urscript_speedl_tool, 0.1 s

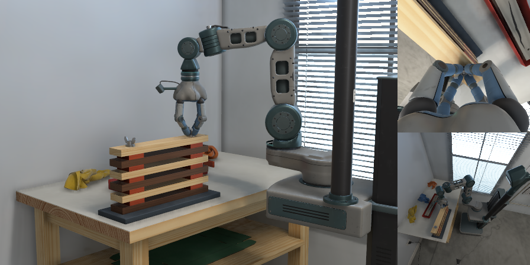R -28 271 1778, 0 100 0, 66 0 75, 11, tips 0 -15 157, 15 0 157, 0 15 156, -16 0 157. Base. Camera 1337, 0 16 99, 100 0 0

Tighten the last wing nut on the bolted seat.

speedl(in_tool([-0.006, -0.007, -0.008, 0.00, 0.00, 0.00]), a=5)
rq_move(255)
set_thumb([0.000, -0.029, 0.016])
set_index([0.030, -0.010, 0.019])
set_middle([0.000, 0.028, 0.026])
set_ring([-0.030, -0.010, 0.020])
set_base([0.000, 0.000, 0.00])
